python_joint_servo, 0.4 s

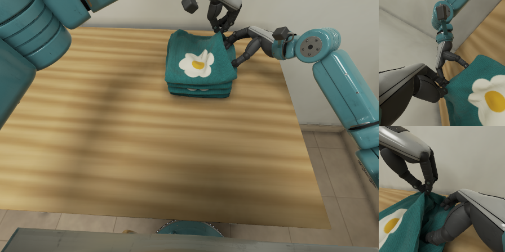R joints 57 30 -34 91 64 -51 40, 649 -94 879, 1 75 -66, 99 6 9, 74, tips 17 2 124, 21 91 126, 4 91 125. L joints 105 5 -78 61 81 -62 -25, 662 -49 948, 30 12 -95, -27 96 3, 0, tips 17 -48 121, 21 -57 126, 4 -45 120. Torso joints 185. Base. Camera 189 3 1221, 51 2 -86, 5 -100 0
right.servo_j([0.996, 0.530, -0.594, 1.585, 1.123, -0.898, 0.703])
right.gripper.move(0.074)
right.move_thumb(0.017, 0.002, 0.124)
right.move_index(0.021, 0.091, 0.126)
right.move_middle(0.004, 0.091, 0.125)
left.servo_j([1.828, 0.095, -1.362, 1.066, 1.420, -1.080, -0.436])
left.gripper.move(0.000)
left.move_thumb(0.017, -0.048, 0.121)
left.move_index(0.021, -0.057, 0.126)
left.move_middle(0.004, -0.045, 0.120)
torso.move(0.185)
base.move(0.000, 0.000, 0.000)

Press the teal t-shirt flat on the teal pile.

right.servo_j([0.996, 0.516, -0.604, 1.586, 1.099, -0.894, 0.714])
right.gripper.move(0.073)
right.move_thumb(0.011, 0.004, 0.125)
right.move_index(0.021, 0.091, 0.125)
right.move_middle(0.003, 0.092, 0.126)
left.servo_j([1.829, 0.095, -1.362, 1.063, 1.421, -1.080, -0.438])
left.move_thumb(0.021, -0.077, 0.104)
left.move_index(0.019, -0.029, 0.111)
left.move_middle(0.005, -0.044, 0.119)
